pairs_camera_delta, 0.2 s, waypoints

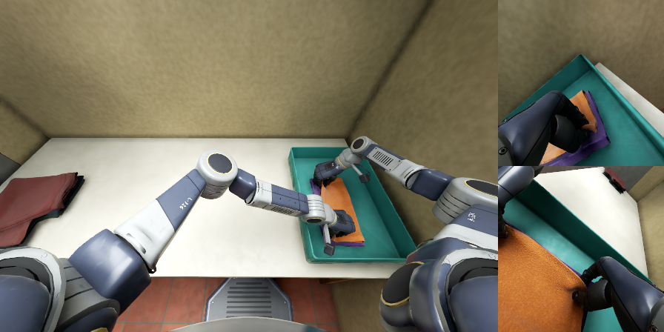R 330 86 761, 15 61 78, -99 10 12, 0, tips 16 36 125, 22 52 126, 9 52 126, -12 47 122, -28 49 109. L 327 252 628, 15 61 78, -99 9 11, 1, tips 15 -30 123, 21 -46 124, 4 -45 124, -13 -47 122, -28 -49 109. Base. Head 0 52. Camera 694, 0 -62 -79

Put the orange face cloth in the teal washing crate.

R: position x=+0 y=-1 z=-2 rotation rx=+0.3 ry=-1.1 rz=+0.9 grip=-1 thumb thumb_x=+1 thumb_y=+12 thumb_z=-7 index index_x=-1 index_y=+1 index_z=-2 middle middle_x=-4 middle_y=+5 middle_z=-1 ring ring_x=-2 ring_y=+17 ring_z=+1 little little_x=-2 little_y=+15 little_z=+2 | L: position x=+0 y=-1 z=-2 rotation rx=-0.1 ry=-0.6 rz=+0.5 grip=-1 thumb thumb_x=+2 thumb_y=-12 thumb_z=-4 index index_x=+0 index_y=-6 index_z=+0 middle middle_x=+0 middle_y=-12 middle_z=+1 ring ring_x=-1 ring_y=-17 ring_z=+1 little little_x=-3 little_y=-14 little_z=+2 | base forward=+0 left=+0 turn_left=+0.0
